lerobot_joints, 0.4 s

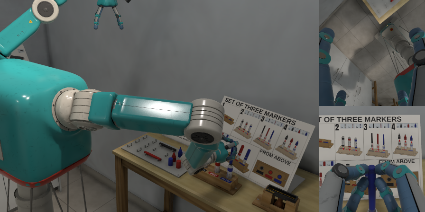R joints 57 88 -107 110 -41 -68 -79, 497 -544 189, 96 -28 -5, -23 -67 -71, 17, tips 0 -15 123, 15 0 123, 0 15 122, -15 0 124. L joints 139 13 -136 19 -12 116 -61, 476 51 578, 0 0 -100, 0 -100 0, 126, tips 0 73 123, 73 0 123, 0 -73 123, -73 0 123. Torso joints 494. Base. Camera -488 -851 751, 77 51 -38, 56 -83 3
{"right_j1.pos": 57.4, "right_j2.pos": 88.2, "right_j3.pos": -106.6, "right_j4.pos": 110.0, "right_j5.pos": -41.4, "right_j6.pos": -68.2, "right_j7.pos": -78.9, "right_grip.pos": 13, "right_thumb_x.pos": 0.0, "right_thumb_y.pos": -15.4, "right_thumb_z.pos": 122.7, "right_index_x.pos": 14.7, "right_index_y.pos": 0.0, "right_index_z.pos": 123.1, "right_middle_x.pos": 0.0, "right_middle_y.pos": 14.6, "right_middle_z.pos": 122.4, "right_ring_x.pos": -14.8, "right_ring_y.pos": 0.0, "right_ring_z.pos": 123.6, "left_j1.pos": 139.3, "left_j2.pos": 13.1, "left_j3.pos": -135.9, "left_j4.pos": 18.5, "left_j5.pos": -12.3, "left_j6.pos": 115.8, "left_j7.pos": -60.7, "left_grip.pos": 100, "left_thumb_x.pos": 0.0, "left_thumb_y.pos": 72.7, "left_thumb_z.pos": 123.1, "left_index_x.pos": 72.8, "left_index_y.pos": 0.0, "left_index_z.pos": 123.1, "left_middle_x.pos": 0.0, "left_middle_y.pos": -72.8, "left_middle_z.pos": 123.1, "left_ring_x.pos": -72.8, "left_ring_y.pos": 0.0, "left_ring_z.pos": 123.1, "t1.pos": 493.8, "forward.pos": 0.0, "left.pos": 0.0, "turn_left.pos": 0.0}

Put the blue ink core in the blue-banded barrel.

{"right_j1.pos": 56.8, "right_j2.pos": 87.5, "right_j3.pos": -106.6, "right_j4.pos": 109.3, "right_j5.pos": -41.7, "right_j6.pos": -68.5, "right_j7.pos": -78.4, "right_grip.pos": 2, "right_thumb_x.pos": 0.0, "right_thumb_y.pos": -10.3, "right_thumb_z.pos": 119.9, "right_index_x.pos": 6.4, "right_index_y.pos": 0.0, "right_index_z.pos": 119.4, "right_middle_x.pos": 0.0, "right_middle_y.pos": 8.5, "right_middle_z.pos": 119.4, "right_ring_x.pos": -6.0, "right_ring_y.pos": -0.5, "right_ring_z.pos": 119.4, "left_j1.pos": 139.3, "left_j2.pos": 13.1, "left_j3.pos": -135.9, "left_j4.pos": 18.5, "left_j5.pos": -12.3, "left_j6.pos": 115.8, "left_j7.pos": -60.7, "left_grip.pos": 100, "left_thumb_x.pos": 0.0, "left_thumb_y.pos": 72.7, "left_thumb_z.pos": 123.1, "left_index_x.pos": 72.8, "left_index_y.pos": 0.0, "left_index_z.pos": 123.1, "left_middle_x.pos": 0.0, "left_middle_y.pos": -72.8, "left_middle_z.pos": 123.1, "left_ring_x.pos": -72.8, "left_ring_y.pos": 0.0, "left_ring_z.pos": 123.1, "t1.pos": 493.8, "forward.pos": -0.2, "left.pos": 0.0, "turn_left.pos": 0.0}
